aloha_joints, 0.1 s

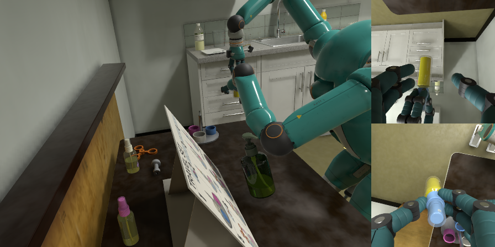R joints 5 147 22 116 -50 66 104, 421 -287 209, 1 -12 -99, -44 89 -11, 14, tips 0 -15 144, 12 15 145, -12 17 146. L joints 83 27 -45 108 -111 59 86, 436 -189 174, 4 -85 -53, 100 5 0, 52, tips 0 35 146, 12 -34 146, -12 -34 147. Torso joints 382. Base. Camera 538 947 527, 10 -91 -39, -99 -7 -11
[1.447, 0.471, -0.785, 1.891, -1.940, 1.024, 1.505, 0.41, 0.000, 0.035, 0.146, 0.012, -0.034, 0.146, -0.012, -0.034, 0.147, 0.093, 2.567, 0.379, 2.019, -0.878, 1.153, 1.815, 0.11, 0.000, -0.015, 0.144, 0.012, 0.015, 0.145, -0.012, 0.017, 0.146, 0.382, 0.000, 0.000, 0.000]

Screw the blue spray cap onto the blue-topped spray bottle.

[1.447, 0.471, -0.785, 1.890, -1.939, 1.023, 1.505, 0.41, 0.000, 0.035, 0.146, 0.012, -0.034, 0.146, -0.012, -0.034, 0.147, 0.093, 2.568, 0.379, 2.019, -0.877, 1.154, 1.815, 0.00, 0.000, 0.012, 0.130, 0.012, -0.007, 0.136, -0.012, -0.009, 0.134, 0.382, 0.000, 0.000, -0.005]
